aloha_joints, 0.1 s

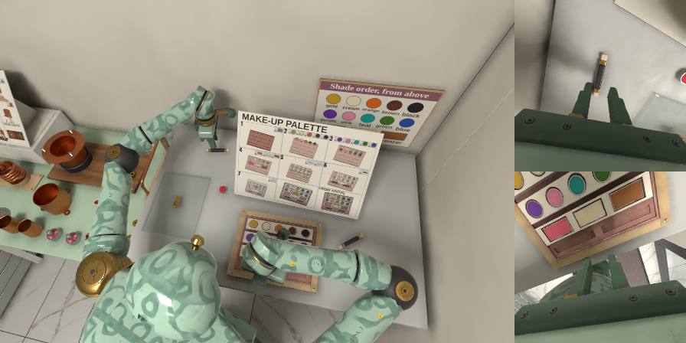R joints 111 26 -75 137 -115 122 -118, 340 -83 83, -1 0 -100, 13 -99 0, 27. L joints 113 38 -91 64 -126 118 -77, 663 313 63, 0 0 -100, -89 -45 0, 27. Torso joints 208. Base. Camera 192 -190 935, 43 29 -86, 49 -87 -5
[1.981, 0.669, -1.594, 1.118, -2.192, 2.059, -1.347, 0.24, 1.945, 0.462, -1.302, 2.384, -2.005, 2.129, -2.052, 0.24, 0.208, 0.000, 0.000, 0.000]

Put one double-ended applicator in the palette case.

[1.926, 0.665, -1.581, 1.115, -2.192, 2.004, -1.307, 0.24, 1.945, 0.462, -1.301, 2.384, -2.004, 2.129, -2.052, 0.24, 0.208, 0.000, 0.000, 0.000]
